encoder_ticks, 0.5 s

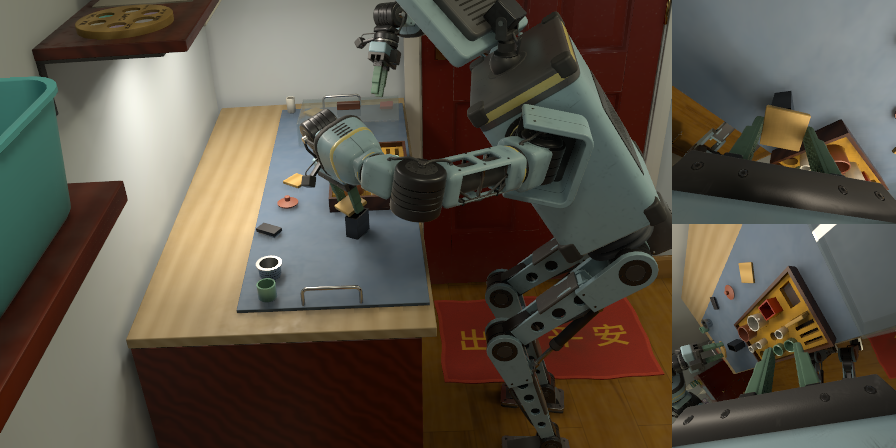R joints 141 63 -85 115 -62 74 69, 471 -201 201, 14 52 -84, -20 -82 -54, 27. L joints 135 51 -95 101 115 -92 96, 486 236 101, -20 -21 -96, 72 -70 0, 55. Torso joints 317. Base. Camera 204 1681 931, 18 -84 -52, -98 -17 -7
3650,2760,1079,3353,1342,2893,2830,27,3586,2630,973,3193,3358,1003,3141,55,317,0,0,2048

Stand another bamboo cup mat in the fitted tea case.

3627,2750,1072,3487,1299,2685,2962,27,3565,2492,1016,3190,3469,1147,3403,45,319,0,0,2048
